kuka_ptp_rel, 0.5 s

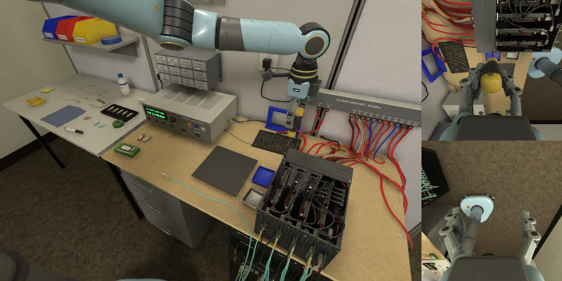R joints 28 0 81 0 -113 0, 507 -242 1056, -5 0 -100, 0 -100 0, 104. L joints 8 59 63 58 -83 -27, 356 682 1044, 1 1 -100, -7 -100 -1, 32. Torso joints 692. Camera 423 132 1419, -42 63 -65, 86 51 -6

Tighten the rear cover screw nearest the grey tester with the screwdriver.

R: PTP_REL {A1 0.03, A2 -0.02, A3 -0.05, A4 -0.03, A5 0.02, A6 0.00}
L: PTP_REL {A1 2.56, A2 -1.20, A3 -2.05, A4 -1.88, A5 -0.89, A6 -64.30}
L: GRIP(0.0)
